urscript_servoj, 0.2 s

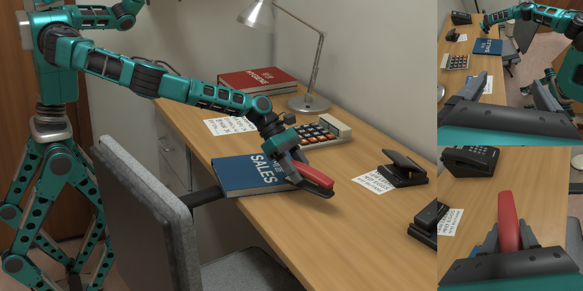R joints 77 56 -100 45 -128 50 78, 561 -683 828, 30 -65 -70, -91 -42 0, 39. L joints 76 18 -26 90 104 -106 149, 425 36 1170, -15 -75 -64, -96 26 -7, 94. Torso joints 145. Camera -98 -1781 1522, 33 84 -43, 93 -37 -2
servoj([1.3465, 0.9797, -1.7426, 0.7778, -2.2392, 0.8688, 1.3596]) # right
rq_move(148) # right
servoj([1.3320, 0.3162, -0.4598, 1.5745, 1.8145, -1.8433, 2.5953]) # left
rq_move(0) # left
set_torso([0.145])

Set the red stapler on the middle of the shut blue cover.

servoj([1.3487, 0.9843, -1.7445, 0.7903, -2.2485, 0.8734, 1.3700]) # right
rq_move(175) # right
servoj([1.3314, 0.3170, -0.4592, 1.5760, 1.8149, -1.8433, 2.5956]) # left
